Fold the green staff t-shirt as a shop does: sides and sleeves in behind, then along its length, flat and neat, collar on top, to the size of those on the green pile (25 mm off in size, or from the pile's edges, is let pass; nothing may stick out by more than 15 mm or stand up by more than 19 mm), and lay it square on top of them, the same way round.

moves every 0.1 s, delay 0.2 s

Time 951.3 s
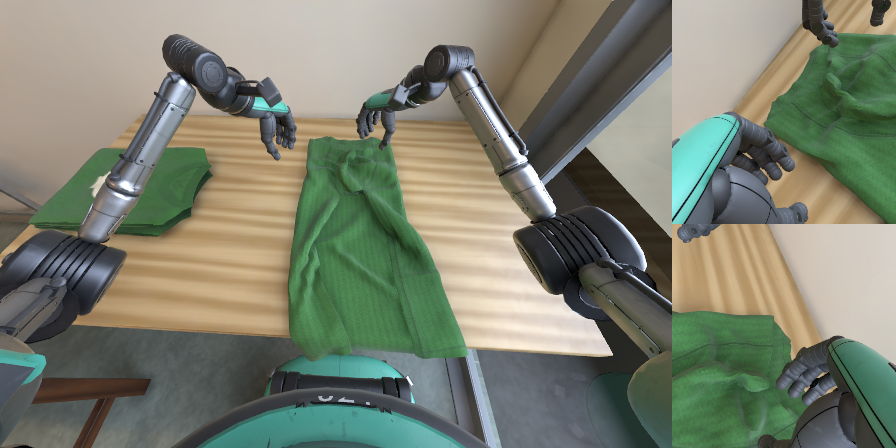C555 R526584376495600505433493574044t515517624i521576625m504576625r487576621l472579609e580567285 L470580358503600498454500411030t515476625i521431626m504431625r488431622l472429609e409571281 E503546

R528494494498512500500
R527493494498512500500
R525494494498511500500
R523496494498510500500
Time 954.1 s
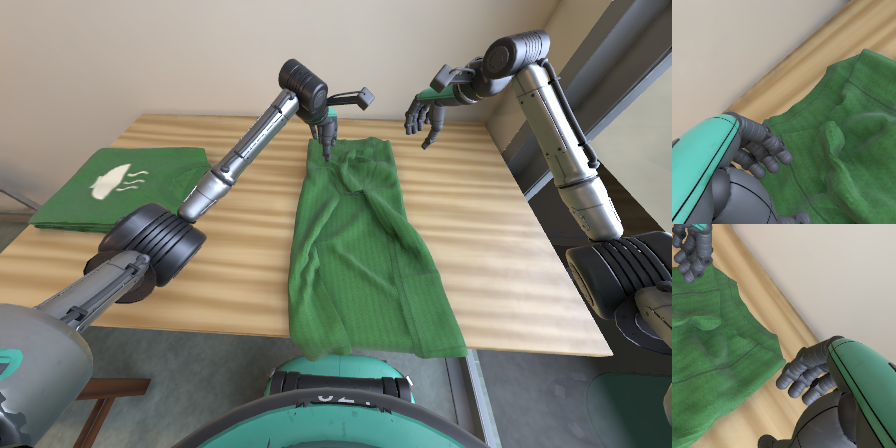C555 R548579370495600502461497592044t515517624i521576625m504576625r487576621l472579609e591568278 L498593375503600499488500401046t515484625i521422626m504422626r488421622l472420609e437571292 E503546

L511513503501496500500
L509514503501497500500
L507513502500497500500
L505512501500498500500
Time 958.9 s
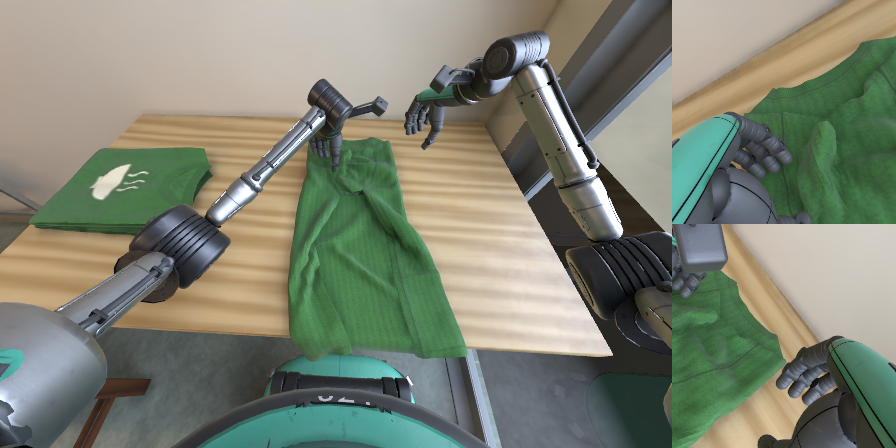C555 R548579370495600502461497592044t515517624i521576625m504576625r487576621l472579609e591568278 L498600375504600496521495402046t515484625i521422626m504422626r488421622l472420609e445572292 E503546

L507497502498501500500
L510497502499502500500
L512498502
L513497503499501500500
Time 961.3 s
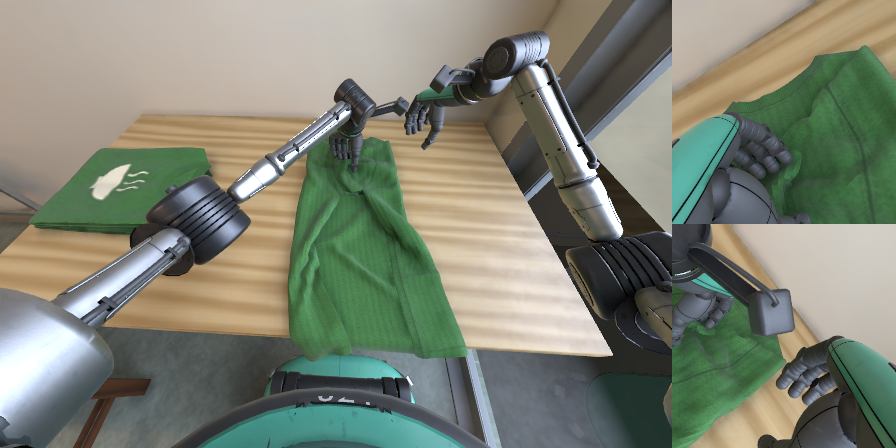C555 R548579370495600502461497592044t515517624i521576625m504576625r487576621l472579609e591568278 L511605378506599489517488402046t515484625i521423625m504423625r488421622l472420609e453563296 E503546

L492500499
L493500498
L493500498
L493500498
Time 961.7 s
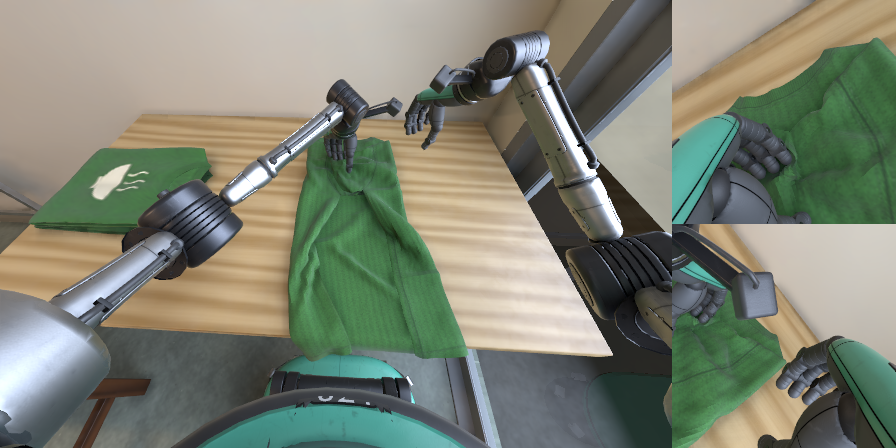C555 R548579370495600502461497592044t515517624i521576625m504576625r487576621l472579609e591568278 L508605377506599489517488402046t515484625i521423626m504423625r488421622l472420609e450565296 E503546

L494500499
L494500499
L495499499
L495500499
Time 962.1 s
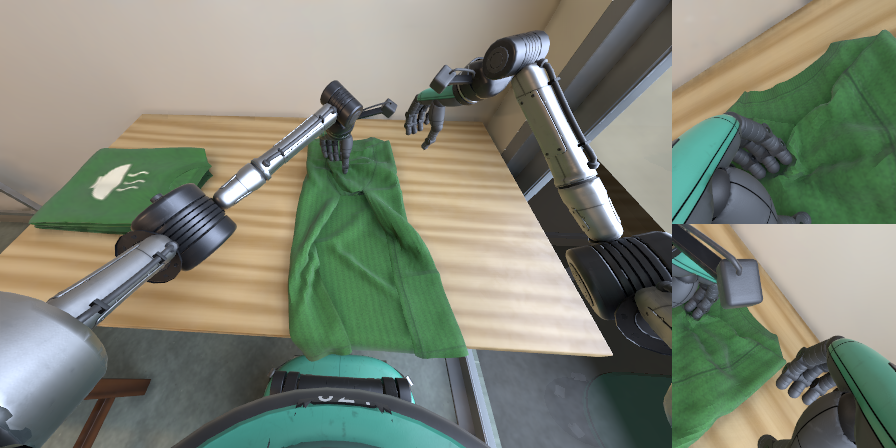C555 R548579370495600502461497592044t515517624i521576625m504576625r487576621l472579609e591568278 L505605377506599489517488402046t515484625i521422626m504423625r488421622l472420609e447566295 E503546

L495500499
L495500499
L496500499
L496500499
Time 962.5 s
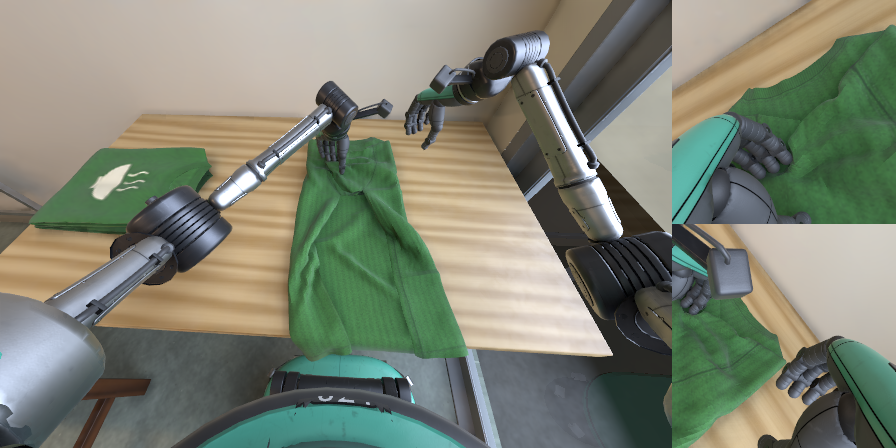C555 R548579370495600502461497592044t515517624i521576625m504576625r487576621l472579609e591568278 L503605376506599489517488402046t515484625i521423626m504423625r488421622l472420609e445566295 E503546

hold
hold
hold
hold
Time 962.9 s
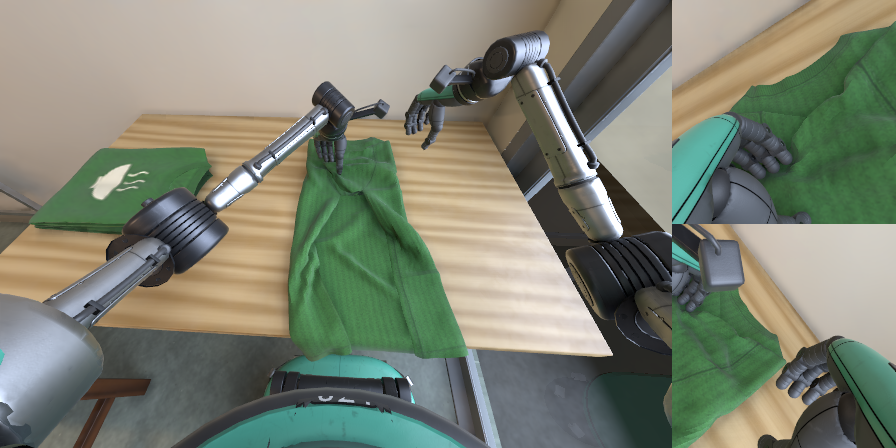C555 R548579370495600502461497592044t515517624i521576625m504576625r487576621l472579609e592568278 L502605376506599489517488402046t515484625i521423626m504423625r488421622l472420609e444567295 E503546

R499500501501501500500t500505500i500496500m500495500r500495500l500495500 L500496500500501500500t500494500i500505500m500505500r500506500l500504500
R497500503 L500493500501501500500
R496501504502502501500i500496500m500495500r500495500l500495500 L499491500501502500500i500505500m500505500l500504500
R496500505502502501500t500504500i500496500m500495500r500495500l500495500 L499490500502502501500t500495500i500506500m500505500r500506499l500504500
R496501506502502501500i500496500m500495500r500495500l500495500 L499490501502502501500i500506500m500505500r500506500l500504500
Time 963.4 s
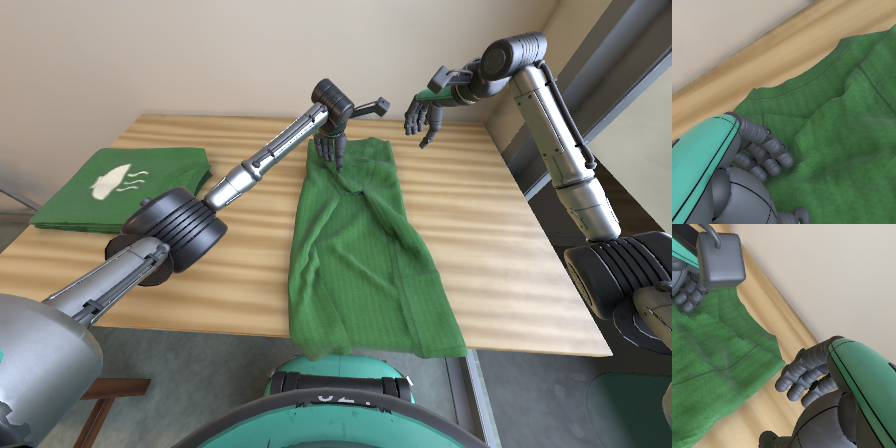C555 R547579371495600503463495593035t515522624i521573625m504572625r487572621l472574609e591568278 L501603376505599490515489402036t515478625i521427626m504427625r488427622l472423609e444566295 E503546

R495501507503502501500t500503500i500496500m500495500r500495500l500495500 L499490501503502500500t500496500i500506500m500505500r500506500l500505500
R495503507503503501500t500504500i500496500m500495500r500495500l500495500 L498491502503503500500t500495500i500506500m500505500r500505500l500505500
R494504507503503501500i500496500m500495500r500495500l500495500 L498493502503504500500i500506500m500505500r500506500l501505500
R494504507503503502500t500504500i500496500m500495500r500495500l500495500 L498495503504504501500t499495500i500506500m500506500r500506500l501506500
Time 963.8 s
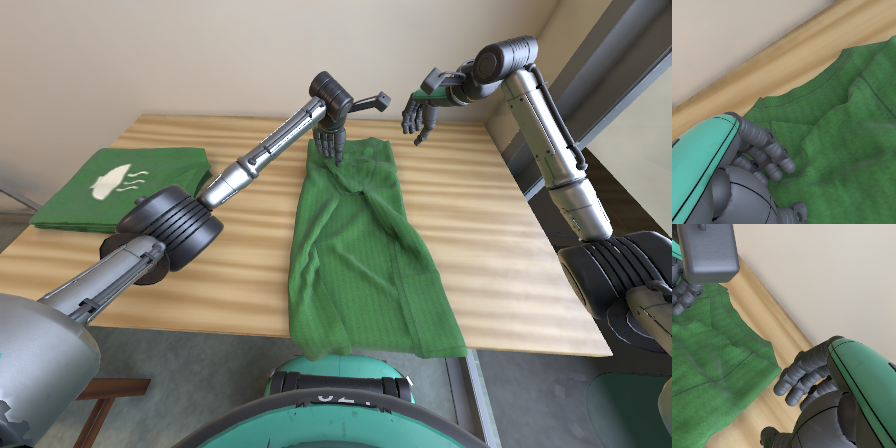C555 R545580374493600507466491594026t515525624i521568625m504566625r487565622l472568609e589569278 L501599377504600493512493401025t516474625i521435626m504433626r488434622l472429609e442566295 E503546

R495504508503502502500t500504500i500496500m500495500r500495500l500494500 L497498504505504500500t499495500i500506500m500506500r500505500l500506500
R495504509504503501500t500504500i500496500m500495500r500495500l500494500 L495499506506505500500t500495500i500506500m500506500r500506500l500505500
R494504509504503501500t500504500i500496500m500495500r500495500l500494500 L493499508506507500500t500495500i500506500m500506500r500506500l500505500
R494506509504503501500t500504500i500496500m500495500r500495500l500494500 L492498510507507500500t500495500i500506500m500506500r500506500l500506500
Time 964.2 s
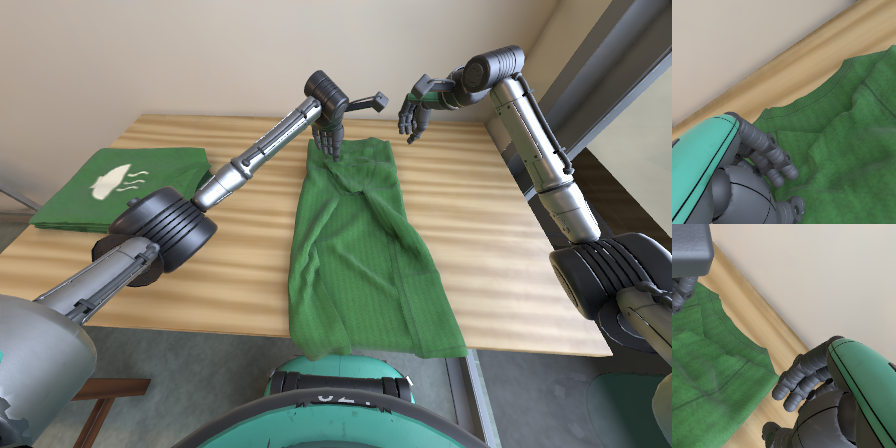C555 R543582378492599511470487594016t515530624i521563625m504559625r487559622l472561609e587570279 L500598379504600500506499400012t515468625i521442626m504441626r488441622l472436609e439567295 E503546

R495506509504503502500t499504500i500496500m500495500r500495500l500494500 L490499512508508499500t500495500i500506500m500506500r500506500l500506500
R494507510504503502500t499504500i500496500m500495500r500495500 L490499513509508498500t500494500m500505500l500506500
R494507510504503501500t500505500i500496500m500496500 L489499514509508498500t500494499l500506500
R494507510505503501500t500505500i500496500 L489499515510508498500t500498499i500502499m500501499
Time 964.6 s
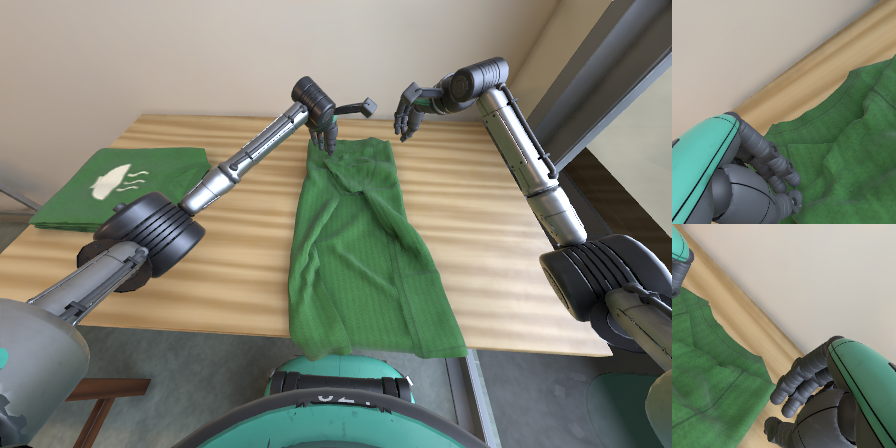C555 R541585382490598517474481595006t515534624i521558625m504553626r487553622l472554609e585572279 L496598384505599510495510401000t515462625i521448626m504448626r488448622l472443610e434568293 E503546

R495507510505503501500t500505500i500496500 L488499515510508498500t502484494i499509496m500505497
R494509511505502502500t500505500i500495500 L488500515509507498500t504469484i498518491m501509495
R494510511505503502500t500501500i500499500m500499500 L490500514508506498500t505465481i498520490m501510495
R494512512506503502500t501511496i500494498m500497498 L492500513508505498500t504475488i498516493m501506497
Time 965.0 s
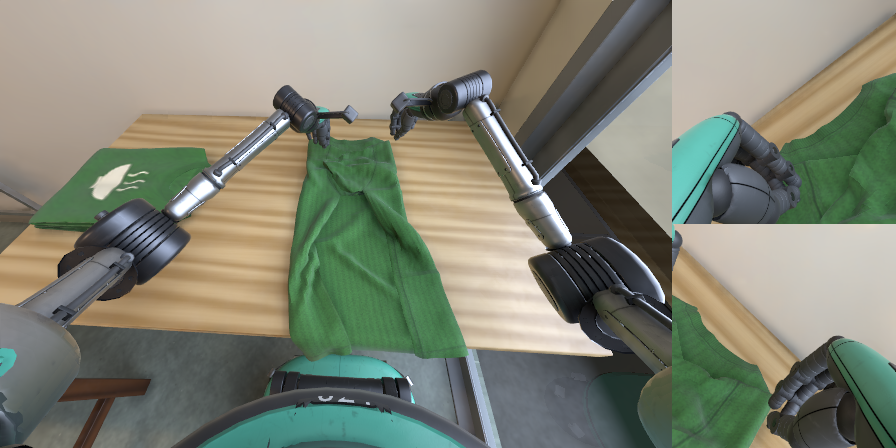C555 R538588387489597524478474594000t515540624i521553625m504551626r487551622l472553609e582574279 L492597391510597522484524404000t514456623i521449625m504451624r488449622l472447609e429569291 E503546

R494513513506503501500t503525488i499487494m501493496 L493500512508504498500t503486493i499511495m500503498
R494514513506503501500t505537479i498480490m501490494 L494501510507502498500t501495498i499506498m500501500
R495514512506503501500t504529484i499483492m501492496 L496502509506501498500t500503500i499501500m499499501
R495514511506503502500t503519490i499488494m500495497 L497504508505500498500
